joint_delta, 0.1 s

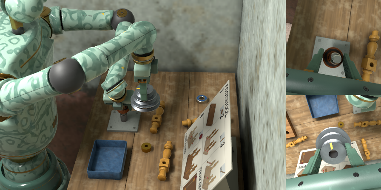R joints 136 22 -112 89 -89 101 -153, 514 -101 1074, -1 1 -100, 0 100 1, 56. L joints 101 10 -111 106 129 -123 46, 402 103 840, 2 50 -87, 100 -6 -1, 46. Torso joints 258. Base. Camera 659 -1313 1992, -10 79 -61, 100 8 -5

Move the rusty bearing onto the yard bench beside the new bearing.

R502500501499501502499487 L502500500501502500500487 B500500500
